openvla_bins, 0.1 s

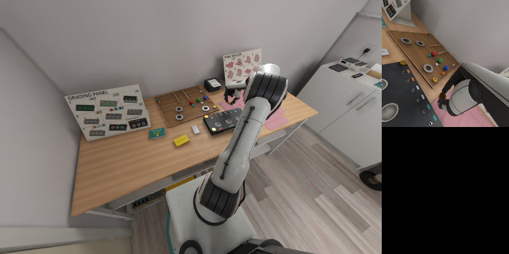R 290 -192 954, -2 62 78, -72 -56 42, 8, tips 21 45 177, 22 86 179, 9 62 95, -14 59 84, -31 58 76. Base. Camera 732, 0 -63 -78

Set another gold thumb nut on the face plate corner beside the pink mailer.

145 129 129 128 128 128 0 128 128 128 128 128 128 128 128 128 128 128 128 128 128 128 128 128 128
